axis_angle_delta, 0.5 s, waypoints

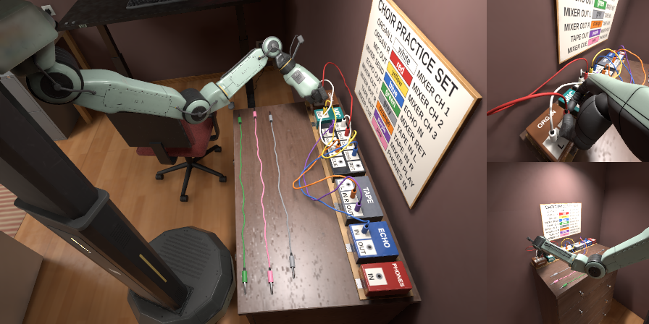R 601 -576 84, 38 -40 -84, -73 -69 0, 0, tips 22 43 128, 24 69 130, 8 54 75, -14 51 67. Base. Camera -319 -712 797, 57 32 -76, 36 -92 -12

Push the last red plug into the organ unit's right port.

position: -0.1 0.0 -1.4; rotation: 0.70 0.72 -0.02 0.2; thumb: 0.3 2.0 -1.2; index: 0.4 -1.8 -1.2; middle: 0.0 -0.1 0.1; ring: 0.0 -0.1 0.1
base: 0.0 0.0 0.0
